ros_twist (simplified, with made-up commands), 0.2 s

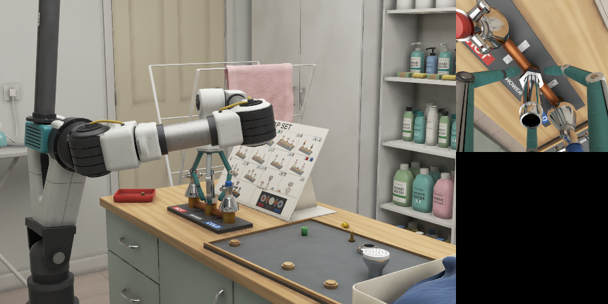R 486 -65 943, 0 0 -100, 33 -94 0, 47, tips 0 -30 200, 26 15 199, -26 15 200. Base. Camera -575 -1607 1430, 58 79 -18, 81 -59 -1

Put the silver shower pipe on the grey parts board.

twist: {linear: {x: -0.002, y: 0.001, z: -0.001}, angular: {x: 0.00, y: 0.00, z: -2.18}}
gripper: {position: 0.047}
thumb: {thumb_x: 0.000, thumb_y: 0.000, thumb_z: 0.000}
index: {index_x: 0.000, index_y: 0.000, index_z: 0.000}
middle: {middle_x: 0.000, middle_y: 0.000, middle_z: 0.000}
cmd_vel: {linear: {x: 0.000, y: 0.000}, angular: {z: 0.00}}
